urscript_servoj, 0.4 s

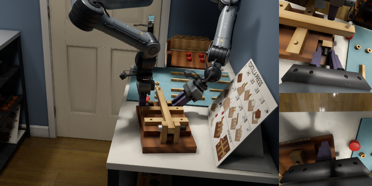R joints 77 21 -116 102 -63 -19 107, 362 -86 48, 0 0 -100, -89 45 0, 0. L joints 76 25 -125 78 -24 35 -145, 429 43 52, -32 -63 -70, -89 45 0, 29. Torso joints 690. Base. Camera 1439 -830 759, -74 50 -45, 54 84 5
servoj([1.3391, 0.3596, -2.0206, 1.7885, -1.0944, -0.3234, 1.8643]) # right
rq_move(255) # right
servoj([1.3330, 0.4369, -2.1740, 1.3537, -0.4187, 0.6091, -2.5321]) # left
rq_move(176) # left
set_torso([0.690])
set_base([0.000, 0.000, 0.0000])

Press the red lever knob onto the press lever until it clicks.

servoj([1.4306, 0.5062, -2.1674, 1.4407, -0.4789, 0.6328, -2.4972]) # left
